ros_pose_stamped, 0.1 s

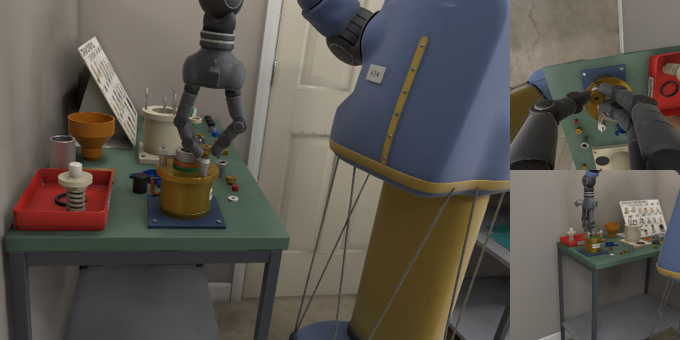R 653 34 161, -1 0 -100, 86 -50 0, 12, tips 0 -18 176, 15 16 178, -15 17 178. Camera 1015 742 400, -53 -78 -33, -85 52 13
pose: {position: {x: 0.6531, y: 0.0339, z: 0.1609}, orientation: {x: -0.867, y: -0.498, z: 0.003, w: 0.001}}
gripper: {position: 0.0117}
thumb: {thumb_x: 0.0000, thumb_y: -0.0181, thumb_z: 0.1762}
index: {index_x: 0.0152, index_y: 0.0155, index_z: 0.1778}
middle: {middle_x: -0.0152, middle_y: 0.0167, middle_z: 0.1776}

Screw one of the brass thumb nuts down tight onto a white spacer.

pose: {position: {x: 0.6545, y: 0.0348, z: 0.1598}, orientation: {x: -0.953, y: -0.303, z: 0.003, w: 0.002}}
gripper: {position: 0.0004}
thumb: {thumb_x: 0.0000, thumb_y: -0.0057, thumb_z: 0.1712}
index: {index_x: 0.0152, index_y: 0.0073, index_z: 0.1750}
middle: {middle_x: -0.0152, middle_y: 0.0074, middle_z: 0.1743}
